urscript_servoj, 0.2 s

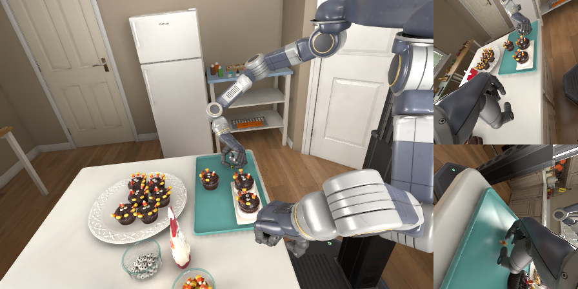R joints 39 67 -106 68 118 -69 -153, 453 -96 7, 29 46 -84, -92 37 -11, 9, tips 18 29 106, 18 63 108, 7 44 71, -10 41 63, -22 40 57. L joints 66 32 -28 99 60 -115 -63, 391 353 147, 1 0 -100, -58 81 0, 9, tips 18 -30 106, 18 -65 108, 7 -43 74, -10 -40 66, -22 -39 59. Torso joints 720. Base. Camera 495 651 575, 1 -86 -52, -99 5 -10
servoj([0.6804, 1.1648, -1.8528, 1.1891, 2.0680, -1.1999, -2.6653]) # right
rq_move(230) # right
set_thumb([0.018, 0.029, 0.106]) # right
set_index([0.018, 0.063, 0.108]) # right
set_middle([0.007, 0.044, 0.071]) # right
set_ring([-0.010, 0.041, 0.063]) # right
set_little([-0.022, 0.040, 0.057]) # right
servoj([1.1440, 0.5513, -0.4940, 1.7323, 1.0387, -2.0048, -1.0947]) # left
rq_move(231) # left
set_thumb([0.018, -0.030, 0.106]) # left
set_index([0.018, -0.065, 0.108]) # left
set_middle([0.007, -0.043, 0.074]) # left
set_ring([-0.010, -0.040, 0.066]) # left
set_little([-0.022, -0.039, 0.059]) # left
set_torso([0.720])
set_base([0.000, 0.000, 0.0000])

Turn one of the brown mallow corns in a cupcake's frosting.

rq_move(231) # right
set_index([0.018, 0.064, 0.108]) # right
set_middle([0.007, 0.043, 0.074]) # right
set_ring([-0.010, 0.040, 0.065]) # right
set_little([-0.022, 0.040, 0.059]) # right
rq_move(230) # left
set_index([0.017, -0.064, 0.108]) # left
set_little([-0.021, -0.039, 0.059]) # left
